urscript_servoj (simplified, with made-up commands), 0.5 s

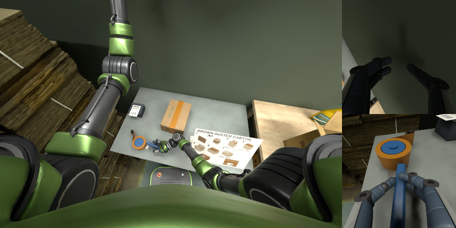R joints -31 -3 71 68 -78 2, 339 144 51, 24 81 -54, 96 -28 0, 9, tips 0 -14 144, 12 6 143, -12 18 146. L joints -5 77 69 23 -59 155, 883 95 840, 74 -19 -64, 53 -42 74, 30, tips 0 24 145, 12 -23 146, -12 -23 147. Torso joints 754. Base. Head 0 60. Camera 102 0 963, 50 0 -87, 0 -100 0
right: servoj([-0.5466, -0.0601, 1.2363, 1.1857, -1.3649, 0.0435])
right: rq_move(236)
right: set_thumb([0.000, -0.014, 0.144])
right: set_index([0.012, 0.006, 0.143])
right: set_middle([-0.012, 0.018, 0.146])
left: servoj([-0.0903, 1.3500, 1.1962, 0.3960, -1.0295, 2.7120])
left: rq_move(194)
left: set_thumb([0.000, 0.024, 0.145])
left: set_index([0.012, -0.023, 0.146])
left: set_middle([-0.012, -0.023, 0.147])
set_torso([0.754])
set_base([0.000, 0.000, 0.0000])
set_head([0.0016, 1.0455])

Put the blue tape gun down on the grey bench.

right: servoj([-0.5400, -0.0477, 1.1957, 1.1851, -1.3618, 0.0294])
right: rq_move(255)
right: set_thumb([0.000, 0.004, 0.136])
right: set_index([0.012, 0.011, 0.146])
right: set_middle([-0.012, -0.010, 0.131])
left: servoj([-0.0901, 1.3526, 1.1869, 0.3975, -1.0244, 2.7094])
left: set_index([0.012, -0.023, 0.147])
